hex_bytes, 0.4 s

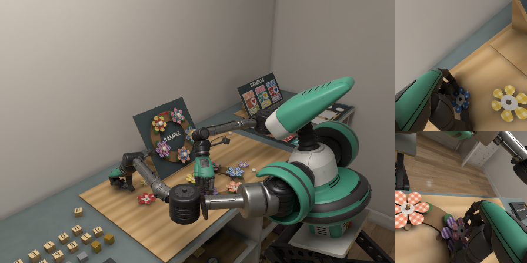R 28 789 1041, 0 100 -1, 13 -1 -99, 23, tips 16 20 106, 17 72 107, 6 44 70, -10 41 62, -21 39 57. L -323 823 1112, -2 100 1, 75 2 -66, 30, tips 16 -16 107, 16 -78 108, 7 -44 74, -10 -40 66, -22 -40 59. Base. Camera 829, -1 45 89, 100 2 0

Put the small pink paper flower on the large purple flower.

7F77F786C800800800C758117F78048008008008008008008008008008008008008057FE7D1800800800B367FD7DE80A80381A801800800800800800800800800800800800800
